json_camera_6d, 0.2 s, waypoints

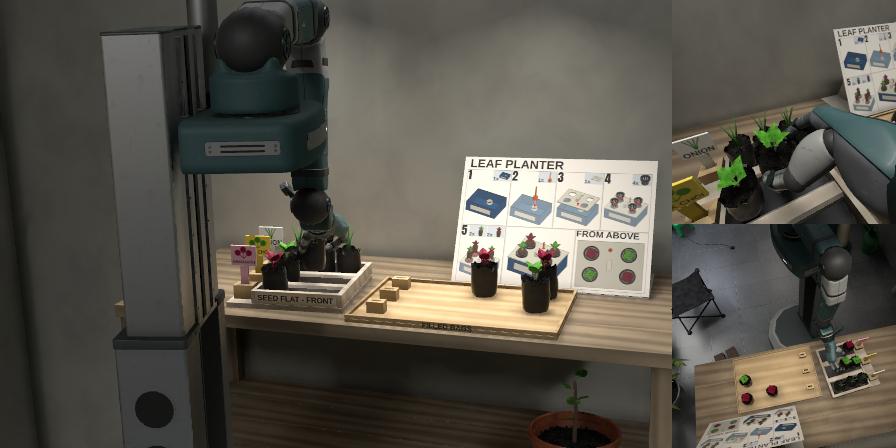R -43 47 2138, -39 55 74, 82 -15 55, 43, tips 15 15 124, 21 73 125, 4 73 125. Base. Camera 634, -4 -97 -22
{"arm": {"position": [-0.043, 0.047, 2.138], "rotation": [-0.410, -0.824, 0.391, 0.824, -0.150, 0.547], "gripper": 0.043, "thumb": [0.015, 0.015, 0.124], "index": [0.021, 0.073, 0.125], "middle": [0.004, 0.073, 0.125]}, "base": [0.000, 0.000, 0.000]}

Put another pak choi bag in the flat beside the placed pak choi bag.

{"arm": {"position": [-0.046, 0.068, 2.144], "rotation": [-0.414, -0.823, 0.389, 0.820, -0.152, 0.552], "gripper": 0.028, "thumb": [0.016, 0.022, 0.123], "index": [0.021, 0.067, 0.124], "middle": [0.004, 0.071, 0.124]}, "base": [0.000, 0.000, 0.000]}
